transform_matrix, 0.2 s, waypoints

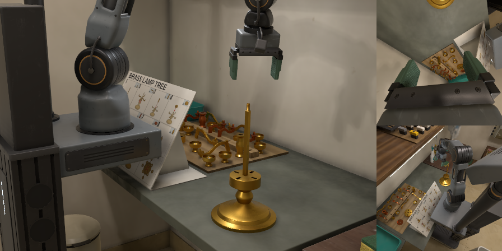R 339 -287 341, 6 14 -99, -90 44 1, 94. Base. Camera -419 -1150 533, 53 80 -28, 84 -55 1
matrix: -0.437 -0.898 0.058 0.339 -0.887 0.440 0.140 -0.287 -0.151 0.009 -0.988 0.341; gripper: 0.094
base: 0.000 0.000 0.000

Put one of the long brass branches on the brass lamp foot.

matrix: -0.570 -0.818 0.080 0.386 -0.808 0.575 0.129 -0.248 -0.151 0.009 -0.988 0.319; gripper: 0.054
